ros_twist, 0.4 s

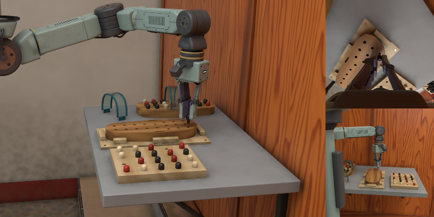R 759 -195 78, 0 0 -100, 69 -73 0, 11. Camera 483 -1427 465, 15 95 -29, 99 -15 3

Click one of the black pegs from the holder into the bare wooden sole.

twist: {linear: {x: 0.001, y: 0.002, z: -0.004}, angular: {x: 0.00, y: 0.00, z: 0.01}}
gripper: {position: 0.000}
